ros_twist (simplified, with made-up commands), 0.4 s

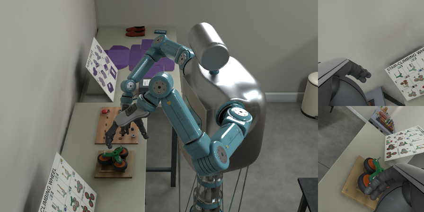R 328 -332 103, -2 2 -100, 49 87 1, 35, tips 15 22 124, 24 72 125, 7 71 125. L 464 328 592, 0 0 -100, -100 0 0, 96, tips 15 12 123, 21 -106 124, 4 -106 125. Base. Camera 668 1327 1437, -24 -78 -58, -96 29 0

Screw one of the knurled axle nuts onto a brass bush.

right_twist: {linear: {x: -0.077, y: -0.099, z: -0.068}, angular: {x: -0.02, y: -0.03, z: 0.69}}
right_gripper: {position: 0.031}
right_thumb: {thumb_x: 0.000, thumb_y: -0.005, thumb_z: 0.000}
right_index: {index_x: 0.000, index_y: -0.004, index_z: 0.000}
right_middle: {middle_x: 0.000, middle_y: 0.002, middle_z: 0.000}
left_twist: {linear: {x: 0.000, y: 0.000, z: 0.000}, angular: {x: 0.00, y: 0.00, z: 0.00}}
left_gripper: {position: 0.096}
left_thumb: {thumb_x: 0.000, thumb_y: 0.000, thumb_z: 0.000}
left_index: {index_x: 0.000, index_y: 0.000, index_z: 0.000}
left_middle: {middle_x: 0.000, middle_y: 0.000, middle_z: 0.000}
cmd_vel: {linear: {x: 0.000, y: 0.000}, angular: {z: 0.000}}
